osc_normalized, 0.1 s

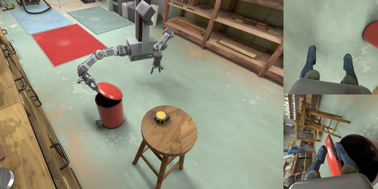R 453 -555 503, 83 43 -35, 0 -64 -77, 20. L 368 23 472, 0 0 -100, 0 -100 0, 72. Base. Camera 1431 -506 1381, -65 24 -72, 32 95 3

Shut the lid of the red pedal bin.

[0.011, -0.043, -0.078, 0.063, 0.018, -0.072, 0.44, 0.000, 0.000, 0.000, 0.000, 0.000, 0.000, -1.00, 0.000, 0.000, 0.000]
